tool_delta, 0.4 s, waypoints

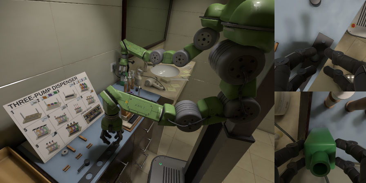R -76 524 1133, 0 100 0, -30 0 -95, 48, tips 18 -32 147, 18 32 146, -18 32 146, -18 -32 146. L -77 566 455, 0 100 1, 100 0 -3, 12, tips 18 14 146, 18 -14 147, -18 -14 146, -18 14 147. Base. Camera 650, 4 52 85, 100 -8 0

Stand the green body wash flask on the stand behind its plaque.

R500500500499500500481t500519495i500475493m500475493r500527492 L500500500500500500499t500500500i500499501m500500500r500500500 B500500500
